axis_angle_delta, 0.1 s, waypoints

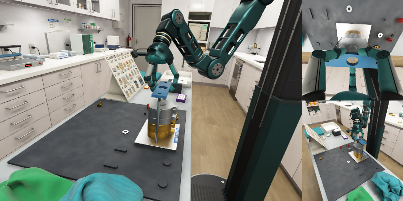R 439 230 1099, -4 2 -100, -55 -84 1, 50, tips 0 -28 149, 21 12 148, -41 24 153. Base. Camera 397 826 1287, 10 -92 -38, -99 -13 5

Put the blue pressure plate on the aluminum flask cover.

position: -0.2 0.0 -0.6; rotation: 0.29 0.12 0.95 0.1; gripper: 3.5; thumb: 0.0 0.4 -0.2; index: -0.6 -0.3 -0.3; middle: 2.9 -1.7 -0.9
base: 0.0 0.0 0.0
